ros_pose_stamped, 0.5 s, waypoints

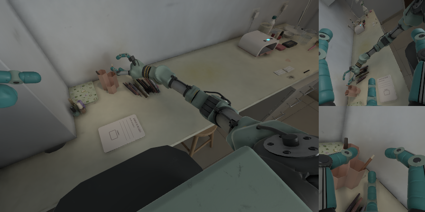R 732 -134 137, 76 65 -4, 64 -75 -14, 57, tips 0 -38 146, 31 18 146, -31 18 146. L 301 43 493, 1 -96 -26, -100 -1 -2, 142, tips 0 82 147, 71 -41 147, -71 -41 147. Head -28 51. Camera 93 -35 573, 55 -29 -78, -46 -89 0
right_pose: {position: {x: 0.7317, y: -0.1340, z: 0.1372}, orientation: {x: -0.691, y: -0.204, z: -0.632, w: 0.285}}
right_gripper: {position: 0.0567}
right_thumb: {thumb_x: 0.0000, thumb_y: -0.0380, thumb_z: 0.1464}
right_index: {index_x: 0.0305, index_y: 0.0179, index_z: 0.1465}
right_middle: {middle_x: -0.0308, middle_y: 0.0180, middle_z: 0.1463}
left_pose: {position: {x: 0.3007, y: 0.0434, z: 0.4929}, orientation: {x: 0.561, y: -0.563, z: 0.436, w: 0.421}}
left_gripper: {position: 0.1421}
left_thumb: {thumb_x: 0.0000, thumb_y: 0.0820, thumb_z: 0.1466}
left_index: {index_x: 0.0711, index_y: -0.0410, index_z: 0.1465}
left_middle: {middle_x: -0.0711, middle_y: -0.0411, middle_z: 0.1465}
head: {pan: -0.482, tilt: 0.891}

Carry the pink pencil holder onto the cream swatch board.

right_pose: {position: {x: 0.7217, y: -0.1421, z: 0.1436}, orientation: {x: -0.690, y: -0.205, z: -0.632, w: 0.286}}
right_gripper: {position: 0.0719}
right_thumb: {thumb_x: 0.0000, thumb_y: -0.0442, thumb_z: 0.1466}
right_index: {index_x: 0.0381, index_y: 0.0218, index_z: 0.1462}
right_middle: {middle_x: -0.0379, middle_y: 0.0218, middle_z: 0.1460}
left_pose: {position: {x: 0.3007, y: 0.0433, z: 0.4929}, orientation: {x: 0.561, y: -0.563, z: 0.436, w: 0.421}}
